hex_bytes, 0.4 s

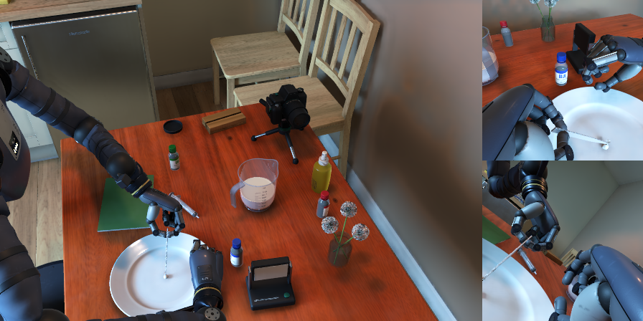R -106 966 684, -4 72 69, -11 -69 71, 8, tips 18 31 106, 18 64 108, 6 44 74, -10 40 66, -22 40 59. L -193 962 749, 6 80 -60, -99 -1 -12, 0, tips 18 -38 107, 19 -50 108, 7 -45 63, -10 -43 56, -22 -42 51. Base. Camera 1782, -1 68 74, 100 1 0

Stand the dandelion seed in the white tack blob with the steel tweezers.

800800800800800800EA88008008008008008008008008008008008008008008008127FC7F2800800800FED800800800800800800800800800800800800800800800800800800
